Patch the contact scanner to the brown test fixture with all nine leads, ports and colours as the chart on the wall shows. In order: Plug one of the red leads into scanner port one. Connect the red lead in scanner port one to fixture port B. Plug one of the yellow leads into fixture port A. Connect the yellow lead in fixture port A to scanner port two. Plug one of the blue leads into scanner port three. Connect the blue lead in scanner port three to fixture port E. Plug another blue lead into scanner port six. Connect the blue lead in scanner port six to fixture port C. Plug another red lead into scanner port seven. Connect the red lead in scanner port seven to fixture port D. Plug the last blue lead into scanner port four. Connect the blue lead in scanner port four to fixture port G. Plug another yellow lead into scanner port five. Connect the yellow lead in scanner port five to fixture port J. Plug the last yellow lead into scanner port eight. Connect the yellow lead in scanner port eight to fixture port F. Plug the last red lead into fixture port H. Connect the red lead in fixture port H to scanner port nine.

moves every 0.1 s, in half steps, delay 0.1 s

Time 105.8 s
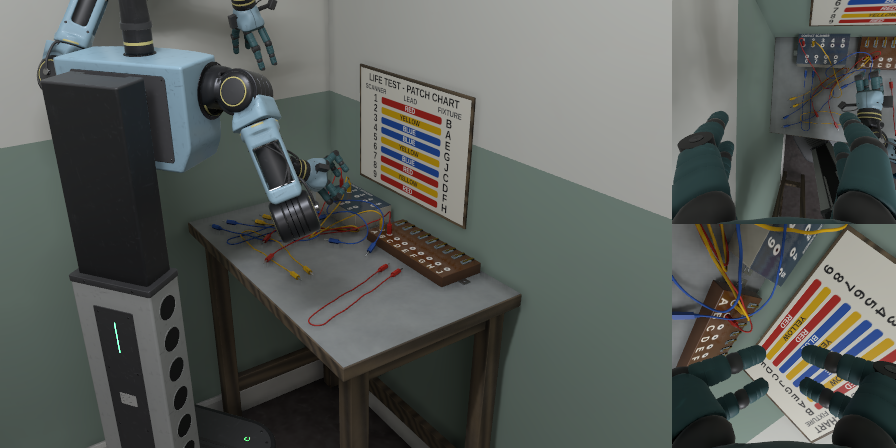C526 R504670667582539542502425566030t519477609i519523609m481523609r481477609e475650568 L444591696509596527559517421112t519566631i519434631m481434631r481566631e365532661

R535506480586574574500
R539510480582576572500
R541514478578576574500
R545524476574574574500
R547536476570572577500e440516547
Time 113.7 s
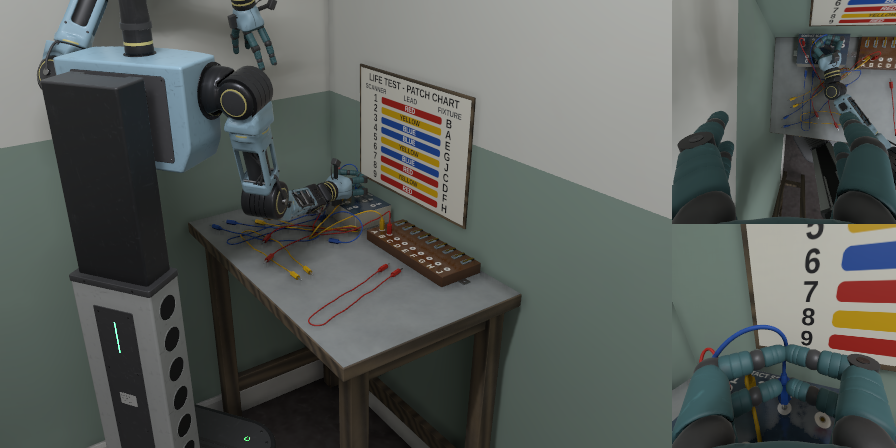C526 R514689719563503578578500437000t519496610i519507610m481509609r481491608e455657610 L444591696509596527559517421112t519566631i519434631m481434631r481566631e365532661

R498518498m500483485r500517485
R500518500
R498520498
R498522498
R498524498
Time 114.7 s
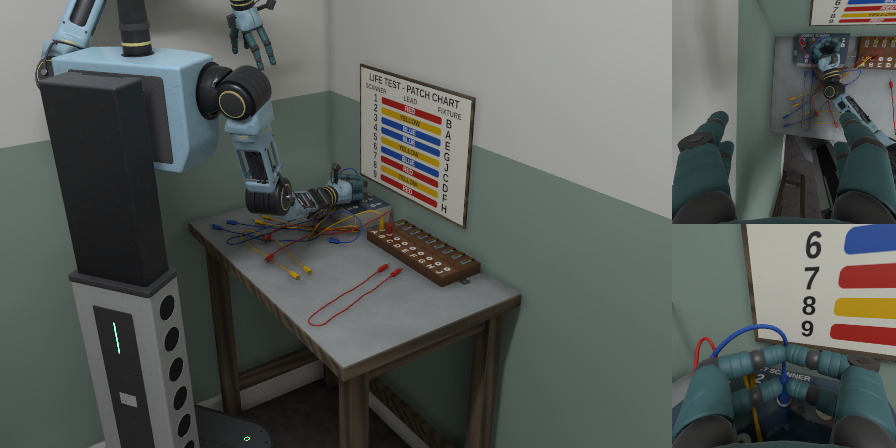C526 R513692719563502578578500437000t519496610i519507610m481509609r481491608e458657612 L443591696509596527559517421112t519566631i519434631m481434631r481566631e365532661

R500500500500500500500
hold
hold
R494500492500500502500m500484485r500516485
R487496483500498502500t500507492i500487487m500489490r500511490
R470484463500494504500t500494498i500502496m500502497r500499497
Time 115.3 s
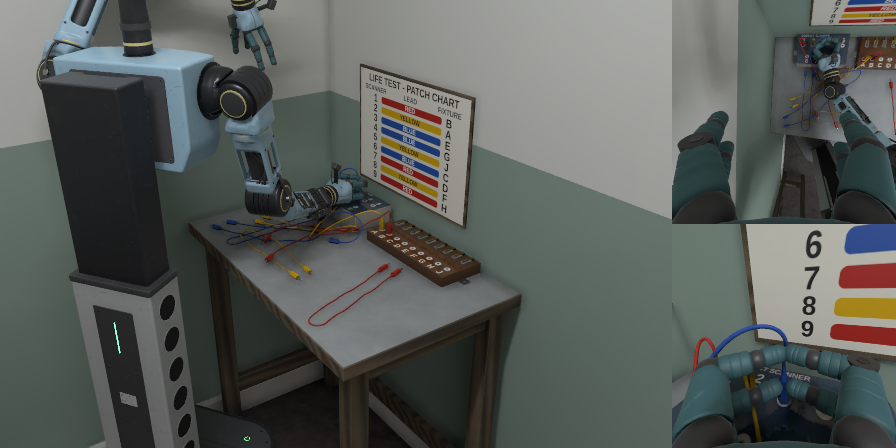C526 R514692719563503578578500437000t519496610i519507610m481509609r481491608e457657611 L444591696509596527559517421112t519566631i519434631m481434631r481566631e365532661

R453470440498488502500t500485499i500514499m500512500r500488500
R436440417492476492500t500485500i500517500m500514500r500486500
R429416407485462481500t500486501
R434410417472448461500t500493501m500507501r500494501
R443418437461436446500
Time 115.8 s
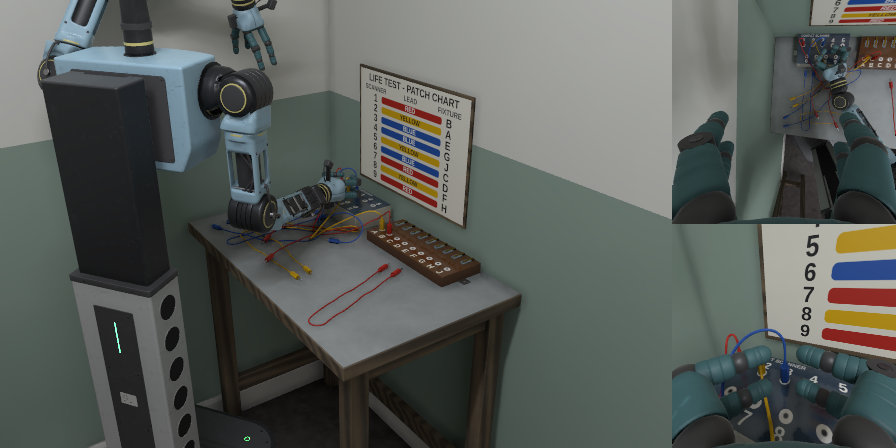C526 R505685708554506584584497446024t519480609i519520609m481520608r481479608e448660594 L443591696509596527559517421112t519566631i519434631m481434631r481566631e365532661

R454436456452430432500i500501500
R460452466448430425500
R464466470444430419500
R466474470444432415500
R470482469443432411500
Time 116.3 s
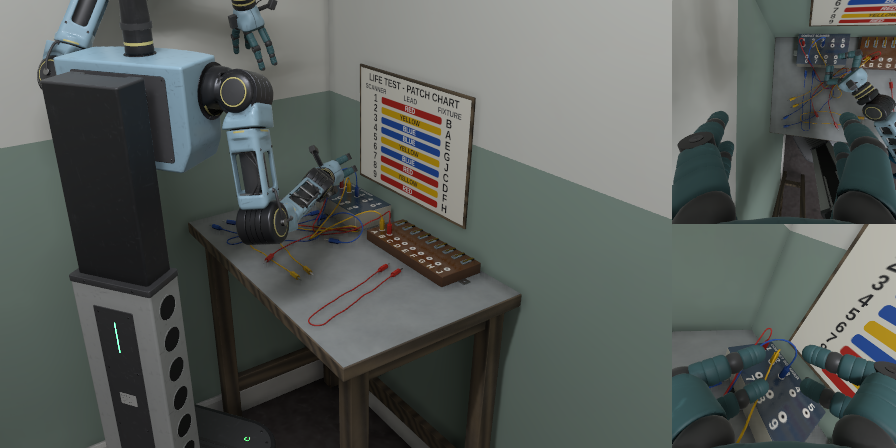C526 R495673698518520596586448494031t519477609i519523609m481523609r481477609e459656573 L444592696509596527559517421112t519566631i519434631m481434631r481566631e365532661

R476488467445432409500
R482494461445432409500
R486500457445430407500
R489506450447430407500
R495514444447426409500
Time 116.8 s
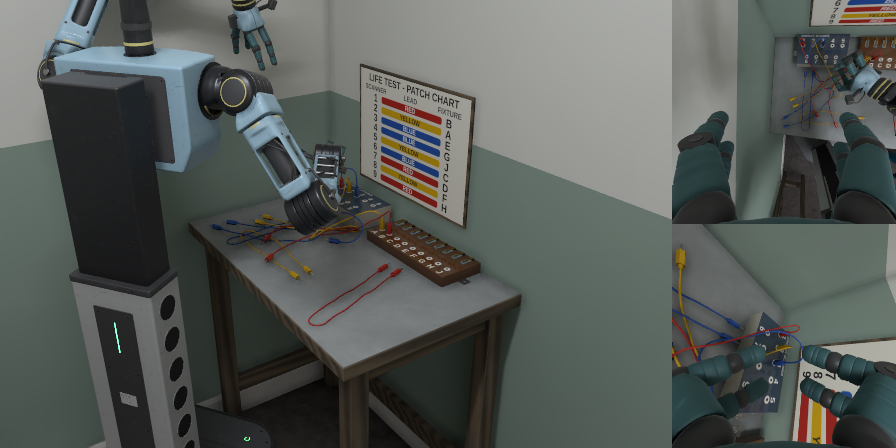C526 R490672691497551586530419550031t519477609i519523609m481523609r481477609e487644568 L444591696509596527559517421112t519566631i519434631m481434631r481566631e365532661

R501522438447424411500
R507528434448420415500
R510534429448414419500e565414527
R514540429448408425500
R517544433450400430500
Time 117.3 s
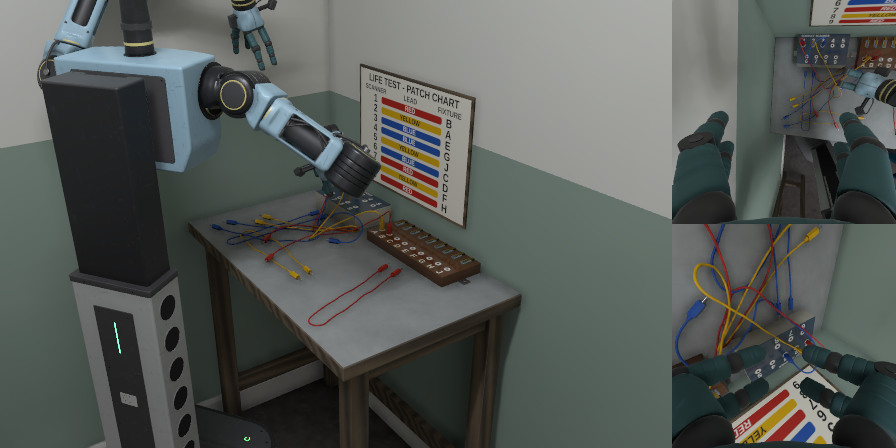C526 R491677679499579561452446569031t519477609i519523609m481523609r481477609e506624571 L444591696509596527559517421112t519566631i519434631m481434631r481566631e365532661

R517546439453394438500
R517546447455390446500
R518546453458386454500
R518546463460384464500
R517546473462382470500
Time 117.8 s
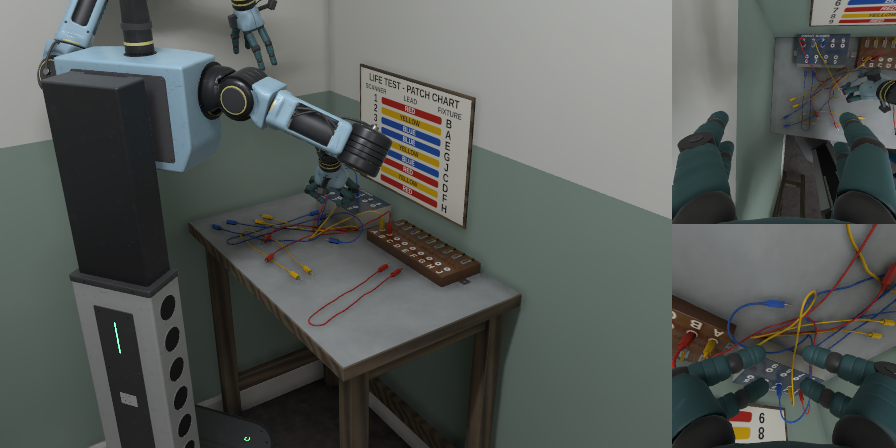C526 R495687667503594534403495522031t519477609i519523609m481523609r481477609e511617576 L444591696509596527559517421112t519566631i519434631m481434631r481566631e365532661

R515546483467380478500
R513548489469378484500
R512550497473380489500
R510552501478386495500
R506546504482406497500
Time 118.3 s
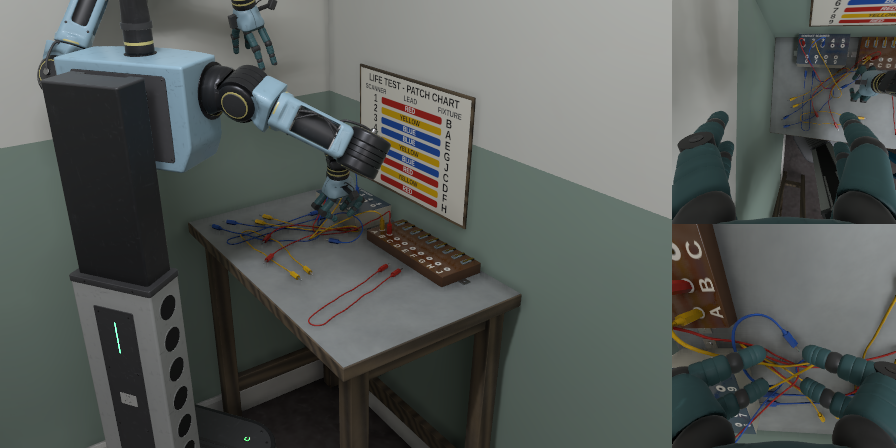C526 R498697663499599512419506442031t519477609i519523609m481523609r481477609e511621584 L444591696509596527559517421112t519566631i519434631m481434631r481566631e365532661

R504538502488430499500
R500524500494460500500
R498512498498480500500
hold
hold
